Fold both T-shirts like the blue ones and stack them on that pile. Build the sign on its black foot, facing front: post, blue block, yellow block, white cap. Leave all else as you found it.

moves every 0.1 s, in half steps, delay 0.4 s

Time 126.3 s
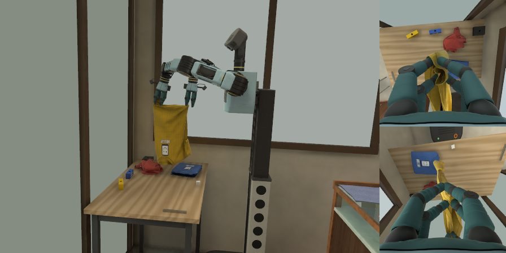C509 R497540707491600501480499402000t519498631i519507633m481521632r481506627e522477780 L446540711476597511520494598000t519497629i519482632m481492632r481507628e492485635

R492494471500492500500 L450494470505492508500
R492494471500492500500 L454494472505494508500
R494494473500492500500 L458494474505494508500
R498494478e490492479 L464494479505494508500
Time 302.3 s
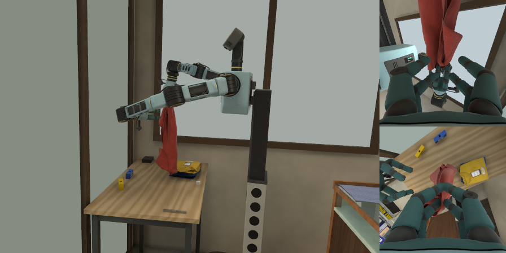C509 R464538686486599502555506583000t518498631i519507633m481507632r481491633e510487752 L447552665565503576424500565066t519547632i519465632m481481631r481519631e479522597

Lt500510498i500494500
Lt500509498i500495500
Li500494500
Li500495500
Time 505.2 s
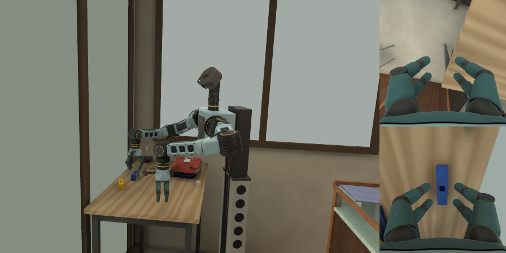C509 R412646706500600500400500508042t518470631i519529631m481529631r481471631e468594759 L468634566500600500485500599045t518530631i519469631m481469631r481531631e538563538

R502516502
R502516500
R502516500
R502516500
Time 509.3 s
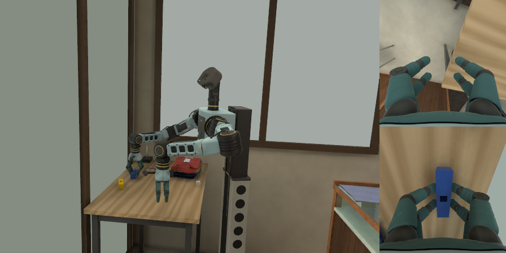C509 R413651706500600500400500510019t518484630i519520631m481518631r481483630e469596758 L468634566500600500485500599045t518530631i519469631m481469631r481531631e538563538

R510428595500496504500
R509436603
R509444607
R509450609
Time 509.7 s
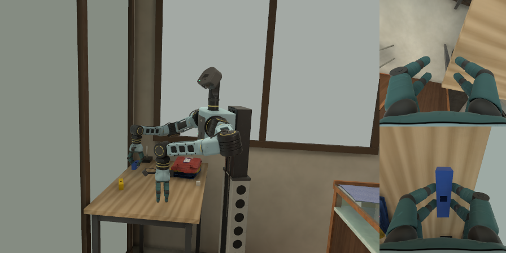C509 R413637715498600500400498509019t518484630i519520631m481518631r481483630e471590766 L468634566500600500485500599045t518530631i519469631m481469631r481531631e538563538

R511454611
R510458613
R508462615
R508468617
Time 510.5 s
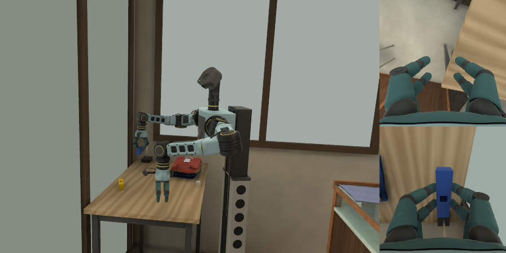C509 R415622748497600499400497507019t518484630i519520631m481518631r481483630e485577782 L468634566500600500485500599045t518530631i519469631m481469631r481531631e538563538

R510494619
R512496619502500500500
R512498619
R514498620
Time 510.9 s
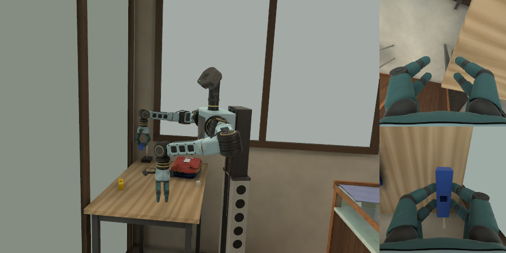C509 R416620767497600499400497507019t518484630i519520631m481518631r481483630e491571787 L468634566500600500485500599045t518530631i519469631m481469631r481531631e538563538

R514498618
R513504611
R513510602
R511516583
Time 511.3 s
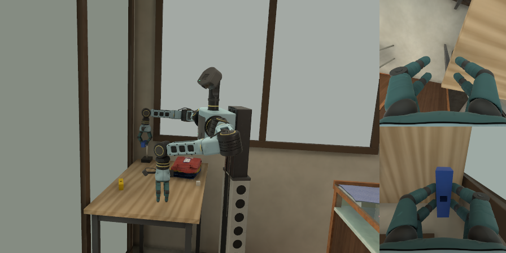C509 R417620785497600499400497507019t518484630i519520631m481518631r481483630e495567788 L468634566500600500485500599045t518530631i519469631m481469631r481531631e538563538

R509516563
R507512539
Rt500523489i500462477m500462476
hold
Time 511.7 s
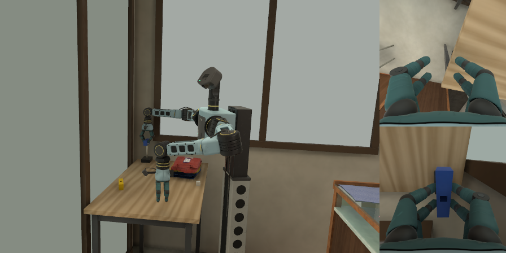C509 R418621801497600499400497507019t518484630i519519631m481518631r481483630e495567789 L468634567500600500485500599045t518530631i519469631m481469631r481531631e538563538

hold
hold
hold
R502500498502500500500
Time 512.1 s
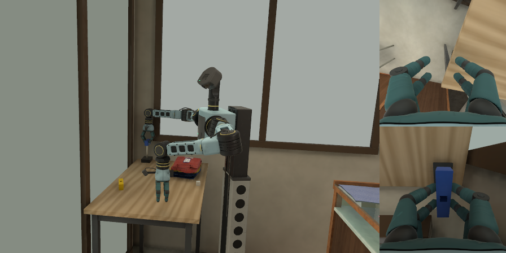C509 R419623806497600500400497507019t518484630i519519631m481518631r481483630e495567788 L468634567500600500485500599045t518530631i519469631m481469631r481531631e538563538

R500502500
R500504500
R498504500
R498504500502502498500
R500504500
hold
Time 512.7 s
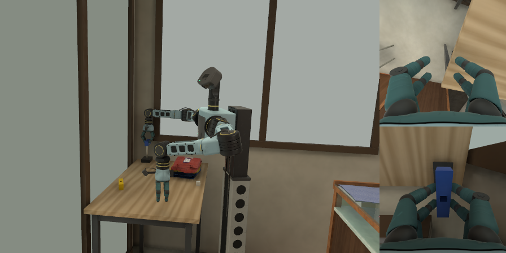C509 R418623806497600501400497507019t518484630i519519631m481518631r481483630e494568788 L468634567500600500485500599045t518530631i519469631m481469631r481531631e538563538

R502500500
hold
hold
hold
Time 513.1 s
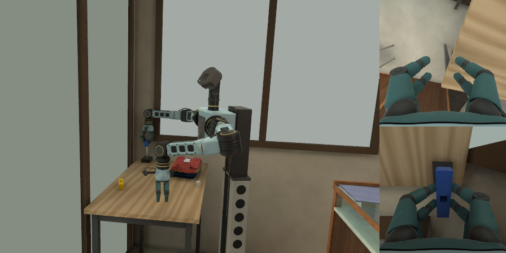C509 R418624807498600501400498508019t518484630i519519631m481518631r481483630e494569788 L468634567500600500485500599045t518530631i519469631m481469631r481531631e538563538

R502500498500498502500
R502504500
R502506500
R502506500
R502506498
R502506498
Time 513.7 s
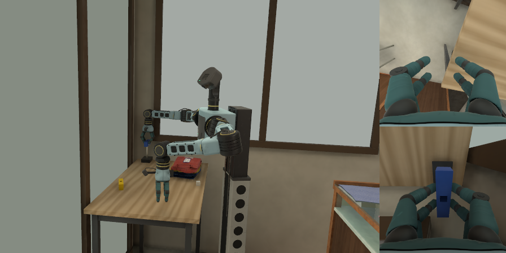C509 R418625807498600501400498508019t518484630i519519631m481518631r481483630e494569788 L468634567500600500485500599045t518530631i519469631m481469631r481531631e538563538

R502506498
R502506498
R504508500
R504512500
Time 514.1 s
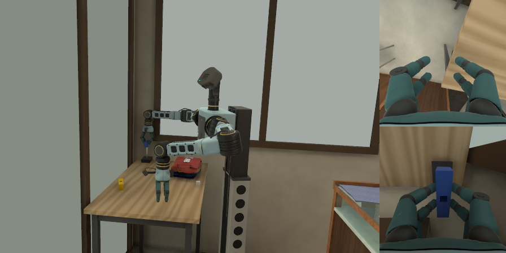C509 R418626807498600501400497507019t518484630i519519631m481518631r481483630e494569788 L468634567500600500485500599045t518530631i519469631m481469631r481531631e538563538

R502514500
R502514498
R502514498
R502514498
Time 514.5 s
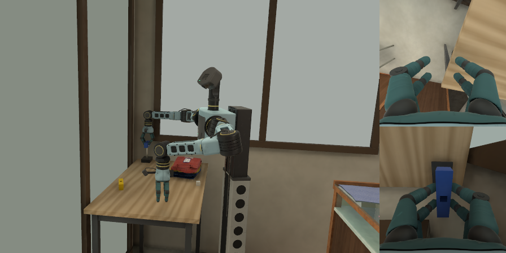C509 R418627807498600501400498507019t518484630i519519631m481518631r481483630e494569788 L468634567500600500485500599045t518530631i519469631m481469631r481531631e538563538

R502514498
R502514498
R502514498t500522490
R502514498
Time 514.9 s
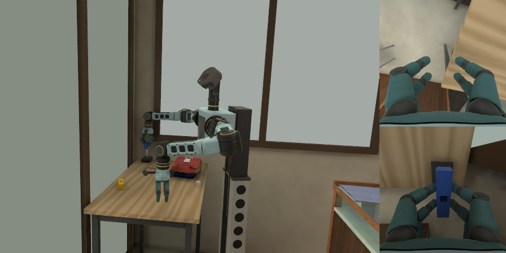C509 R418630807498600501400497507019t518484630i519519631m481518631r481483630e494570788 L468634567500600500485500599045t518530631i519469631m481469631r481531631e538563538

R502514498
R502514498
R502514500
R502514500e498502498
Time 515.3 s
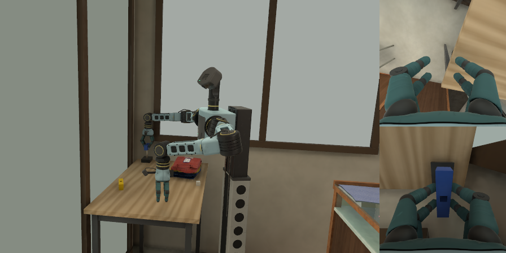C509 R418632807498600501400498507019t518484630i519519631m481518631r481483630e493571788 L468634567500600500485500599045t518530631i519469631m481469631r481531631e538563538

R502514500e498500498
R502514500e498502498
R502514498e498504498
R502514498e498506498
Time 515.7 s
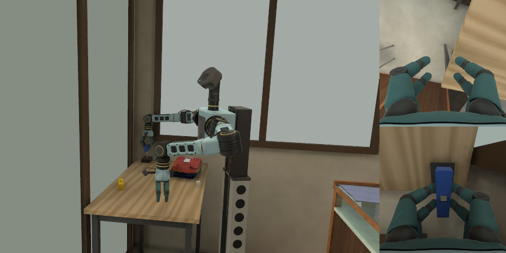C509 R418635807498600501400498507019t518484630i519519631m481518631r481483630e493571787 L468634567500600500485500599045t518530631i519469631m481469631r481531631e538563538

R502514498e498504498
R502514500
R502514500
R502514500
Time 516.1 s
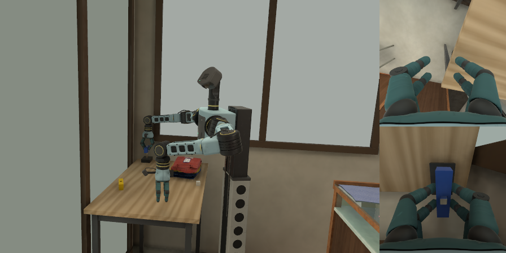C509 R418637807498600501400497507019t518484630i519519631m481518631r481483630e493572787 L468634567500600500485500599045t518530631i519469631m481469631r481531631e538563538

R502514498
R502514498
R502514498
R502514500
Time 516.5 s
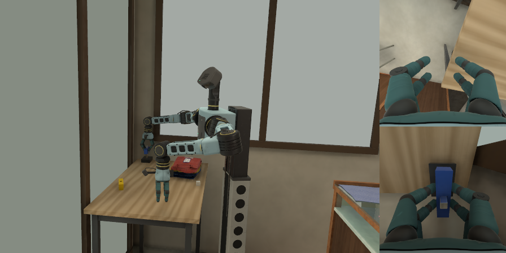C509 R418640807498600501400497507019t518484630i519519631m481518631r481483630e492572787 L468634567500600500485500599045t518530631i519469631m481469631r481531631e538563538

R502514500
R502514500
R502514498
R502514498
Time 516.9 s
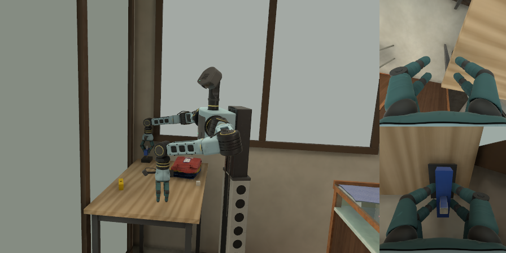C509 R418642807498600501400497507019t518484630i519519631m481518631r481483630e492573787 L468634567500600500485500599045t518530631i519469631m481469631r481531631e538563538

R502514498
R502514498
R502514498
R502512500
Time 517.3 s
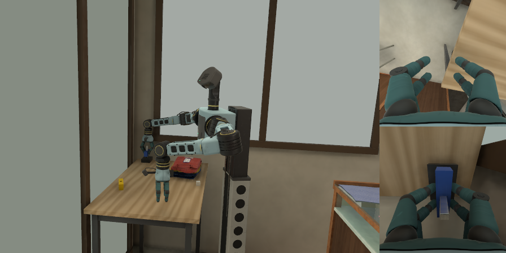C509 R418645807498600501400498507019t518484630i519519631m481518631r481483630e492574786 L468634567500600500485500599045t518530631i519469631m481469631r481531631e538563538

R502510500
R502508500
R502508498
R502508498
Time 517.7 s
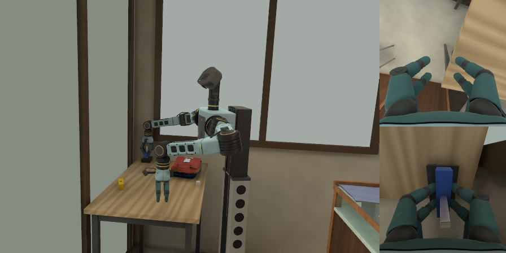C509 R418647806498600501400497507019t518484630i519519631m481518631r481483630e491575786 L468634567500600500485500599045t518530631i519469631m481469631r481531631e538563538

R502506498
R502506498
R502506498
hold
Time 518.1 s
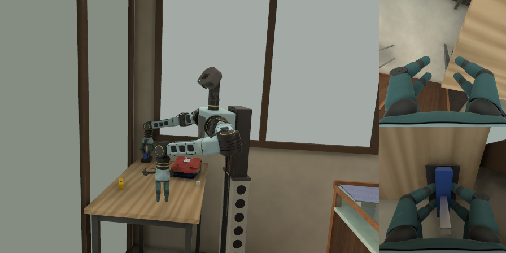C509 R418649807498600501400498507019t518484630i519519631m481518631r481483630e491576785 L468634567500600500485500599045t518530631i519469631m481469631r481531631e538563538

hold
R502498500
hold
hold
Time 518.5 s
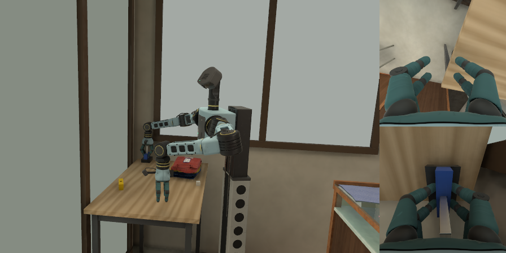C509 R418650807497600501400497507019t518484630i519519630m481518631r481483630e491576785 L468634566500600500485500599045t518530631i519469631m481469631r481531631e538563538

hold
hold
hold
Rt500511496i500479491m500478490r500520492
Rt500500499i500499500m500501500r500501500
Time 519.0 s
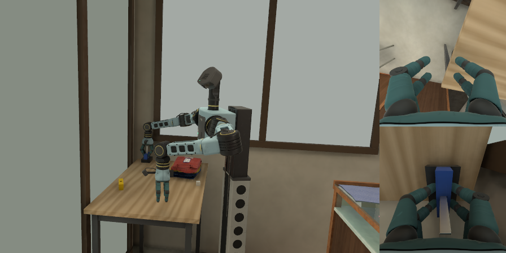C509 R418650807498600501400497507019t518484630i519519630m481518631r481483630e491576785 L468634566500600500485500599045t518530631i519469631m481469631r481531631e538563538

Rt500498500i500502500m500502500r500498500
Rt500496500i500504500m500504500r500496500
Rt500489501i500510500m500509500r500490500
Rt500488500i500511500m500510500r500489500
Rt500492500i500506500m500507500r500492500
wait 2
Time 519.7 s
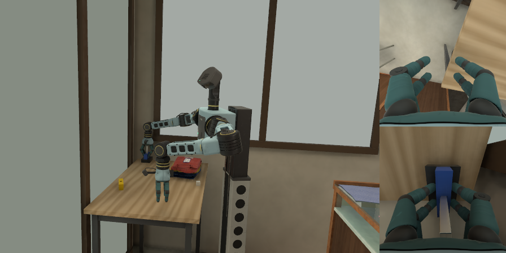C509 R418650807498600501400497507027t518480631i519523631m481522631r481479631e491576785 L468634566500600500485500599045t518530631i519469631m481469631r481531631e538563538

hold
hold
hold
R502476498
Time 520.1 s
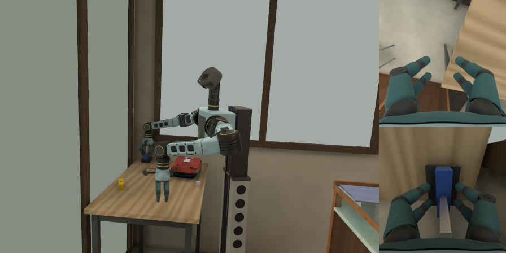C509 R418650807498600501400497507044t518470631i519530631m481530631r481470631e491576785 L468634567500600500485500599045t518530631i519469631m481469631r481531631e538563538

R502450496
R501414488500500498500
R500392476498500498500
R497392446498498496500
R491404417496498496500
R489430391
R485452374498496498500
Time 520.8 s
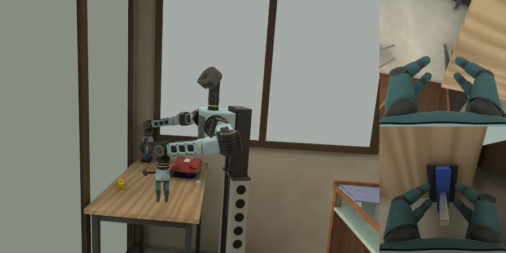C509 R417642806498600501400498507044t518470631i519530631m481530631r481470631e492572787 L468634567500600500485500599045t518530631i519469631m481469631r481531631e538563538

R484470364
R482480360498494500500
R482488358498494500500
R482492356498492500500
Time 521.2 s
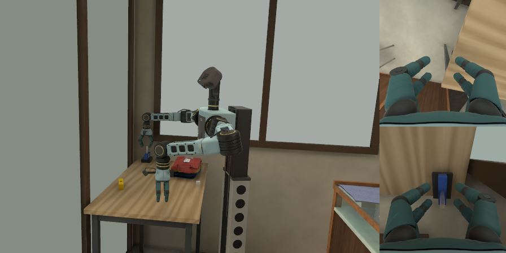C509 R416628794500600501400500506044t518470631i519530631m481530631r481470631e493570787 L468634566500600500485500599045t518530631i519469631m481469631r481531631e538563538

R484496356500492500500
R484498356500492500500
R482502356500492500500
R482504358498490500500e438536449
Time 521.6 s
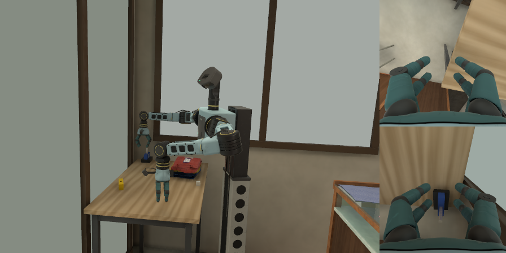C509 R413625772500600500400500503044t518470631i519530631m481530631r481470631e488574785 L468634566500600500485500599045t518530631i519469631m481469631r481531631e538563538

R482508358498490500500
R482508358498490500500
R482510358498490502500
R482512358500490502500
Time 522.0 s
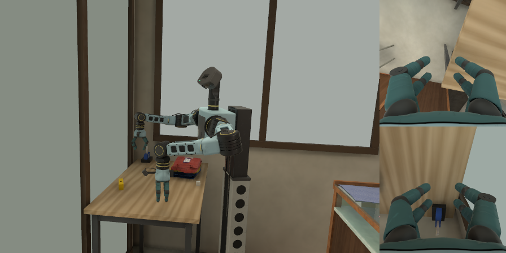C509 R411625750500600501400500499044t518470631i519530631m481530631r481470631e480580778 L468634566500600500485500599045t518530631i519469631m481469631r481531631e538563538

R484514358500490502500
R484516358500490500500
R484518360498490500500
R482520360498490500500
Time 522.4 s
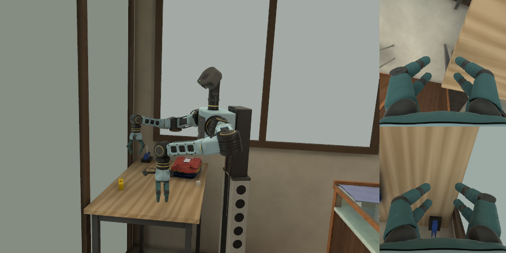C509 R408626729500600500400500494044t518470631i519530631m481530631r481470631e470585768 L468634566500600500485500599045t518530631i519469631m481469631r481531631e538563538

R482522360498490502500
R482524362500490502500
R484530364500490502500
R483536368500490502500
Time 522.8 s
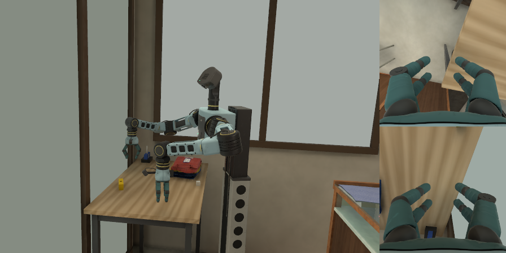C509 R405629707501600501401501489044t518470631i519530631m481530631r481470631e461589753 L468634566500600500485500599045t518530631i519469631m481469631r481531631e538563538

R485544376498488502500
R485544388498490502500
R488540409498490502500
R492532431
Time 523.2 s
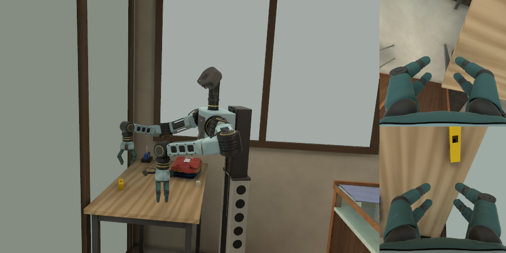C509 R402633685501600501401501483044t518470631i519530631m481530631r481470631e456590736 L468634566500600500485500599045t518530631i519469631m481469631r481531631e538563538

R496520457
hold
R501504494
hold
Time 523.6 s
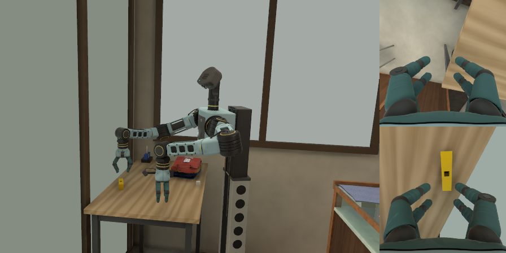C509 R400640668501600501402501478044t518470631i519530631m481530631r481470631e454589720 L468634566500600500485500599045t518530631i519469631m481469631r481531631e538563538

hold
hold
hold
hold
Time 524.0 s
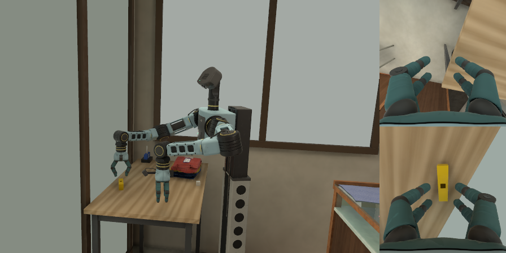C509 R399642664500600500403500477044t518470631i519530631m481530631r481470631e454589717 L468634566500600500485500599045t518530631i519469631m481469631r481531631e538563538

R502500504
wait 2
R502502504t500502500i500497500m500497500r500503500
R502506504t500506499i500490498m500490498r500510498
R502510504t500502500i500496500m500496500r500504500
R502512502i500501500m500501500r500499500
R504514502
R504514502
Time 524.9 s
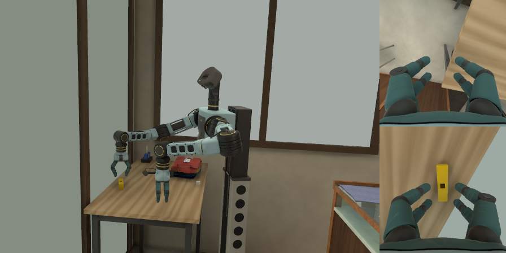C509 R399642664500600500403500477042t518471631i519529631m481529631r481471631e454589718 L468634566500600500485500599045t518530631i519469631m481469631r481531631e538563538

R504516502500498502500e498500498
R502514502
R502514502
R502514502500500500500
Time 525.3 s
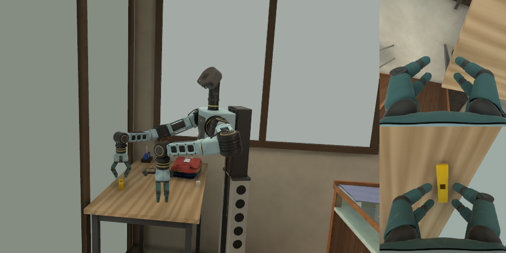C509 R399644664500600500403500477038t518473631i519527631m481527631r481473631e455590717 L468634566500600500485500599045t518530631i519469631m481469631r481531631e538563538

R502516502
R502516502
R502516502
R502514502
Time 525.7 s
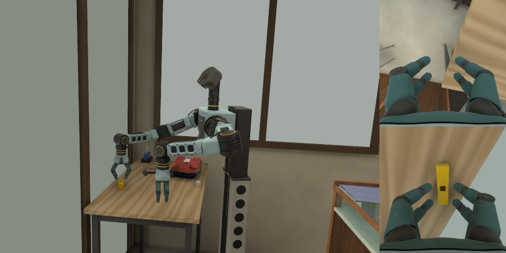C509 R399647664500600500403500476039t518473631i519528631m481528631r481472631e455590718 L468634566500600500485500599045t518530631i519469631m481469631r481531631e538563538

R502514502
R502514502
R504516502
R504516502
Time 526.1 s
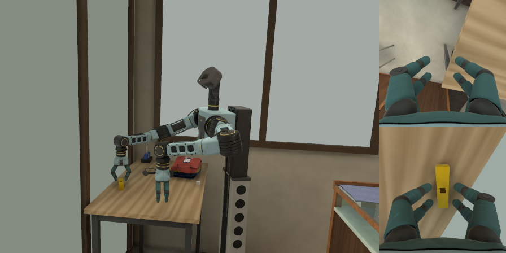C509 R399649664500600500403500476039t518473631i519528631m481528631r481472631e455591717 L468634566500600500485500599045t518530631i519469631m481469631r481531631e538563538

R504514502
R502514502
R502514502
R502514502
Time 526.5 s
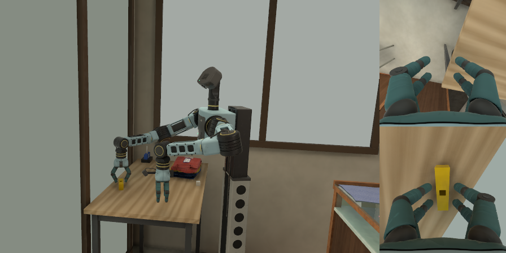C509 R399652664500600500403500476039t518473631i519528631m481528631r481472631e456591716 L468634566500600500485500599045t518530631i519469631m481469631r481531631e538563538

R502512502
hold
hold
hold
